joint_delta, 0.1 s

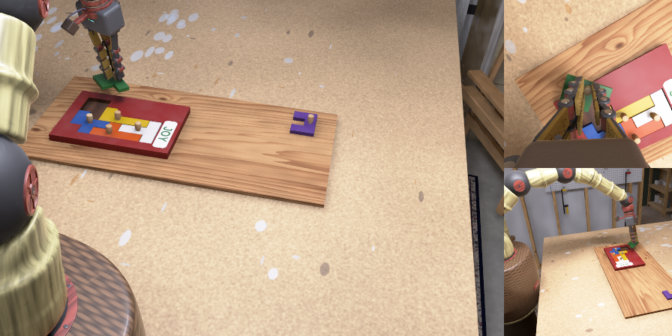R joints -33 51 22 51 -11 46 46, 741 403 98, 21 -2 -98, -11 -99 -1, 11. Torso joints 416. Base. Camera -283 -512 864, 70 37 -61, 51 -86 6

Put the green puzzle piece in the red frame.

R481482512515474529717489 B500500500
